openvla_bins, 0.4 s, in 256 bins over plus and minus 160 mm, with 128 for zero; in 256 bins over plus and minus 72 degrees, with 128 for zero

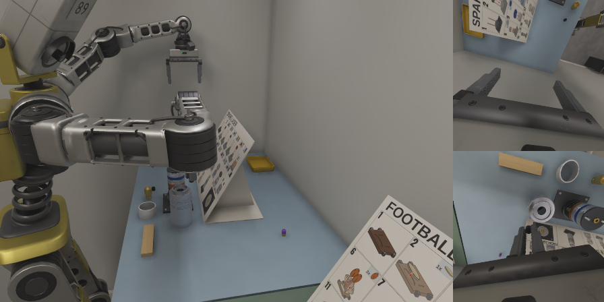R -102 69 841, -1 93 36, -59 -29 75, 12. L -170 -288 1198, -1 94 35, -97 8 -23, 110. Base. Camera 1397, 1 -93 -35

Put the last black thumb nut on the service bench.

148 173 106 127 174 145 1 128 128 128 128 128 128 255 128 128 128
